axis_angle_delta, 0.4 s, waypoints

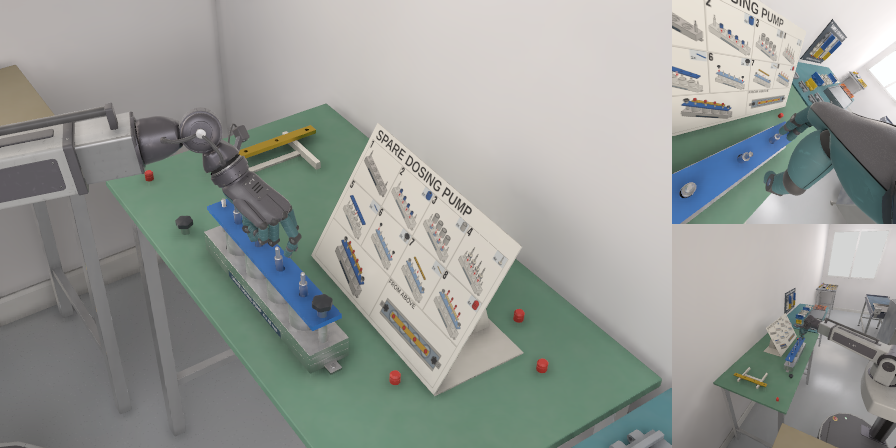R 647 -252 194, 1 0 -100, 52 -85 1, 58, tips 15 11 122, 24 84 123, 6 84 123, -8 32 78, -18 32 70. Base. Camera 146 -1387 1220, 38 68 -63, 87 -49 -1

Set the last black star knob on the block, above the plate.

position: 0.6 9.6 -0.1; rotation: 0.00 0.01 1.00 26.1; gripper: 5.9; thumb: -0.1 -0.1 0.0; index: 0.0 0.0 0.0; middle: 0.0 0.1 0.0; ring: 0.0 0.0 0.0; little: 0.0 0.0 0.0
